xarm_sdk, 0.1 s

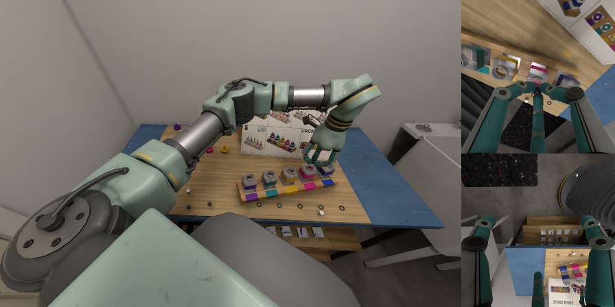R 334 -421 278, 0 0 -100, 0 100 0, 142, tips 0 -82 147, 71 41 147, -71 41 147. L 542 -20 146, -1 1 -100, 100 3 -1, 10, tips 0 12 146, 12 -7 145, -12 -7 146. Base. Head 32 47. Camera 93 39 558, 57 37 -73, 54 -84 0
right.set_servo_cartesian([334.3, -421.4, 277.9, 179.9, -0.1, 179.9])
right.set_gripper_position(850)
right.move_thumb(0.0, -81.9, 146.7)
right.move_index(70.7, 40.8, 146.7)
right.move_middle(-70.7, 40.8, 146.7)
left.set_servo_cartesian([542.0, -19.6, 146.5, -179.6, -0.3, 91.5])
left.set_gripper_position(62)
left.move_thumb(0.0, 12.1, 145.6)
left.move_index(12.0, -6.7, 145.5)
left.move_middle(-11.9, -6.6, 145.5)
base.move(0.0, 0.0, 0.0)
head.move(32.4, 47.0)

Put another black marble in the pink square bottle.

right.set_servo_cartesian([334.3, -420.6, 278.2, 179.9, -0.1, 179.9])
left.set_servo_cartesian([542.2, -21.1, 132.9, -179.8, -0.1, 91.6])
left.set_gripper_position(0)
left.move_thumb(0.0, 3.2, 140.8)
left.move_index(0.1, 0.1, 138.9)
left.move_middle(-0.1, 0.2, 139.0)
